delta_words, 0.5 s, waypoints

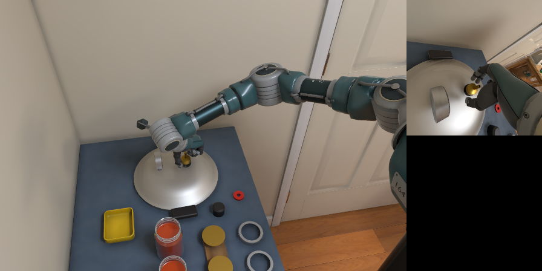R -54 859 770, -1 100 0, 55 1 83, 46, tips 15 16 124, 24 77 125, 6 77 125, -10 40 66, -22 40 59. Base. Camera 944, 0 70 71, 100 0 0

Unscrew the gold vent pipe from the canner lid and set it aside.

R right 0 tipaway 0 close 23t500511500i500489500m501490500r500500500l501500500 B500500500
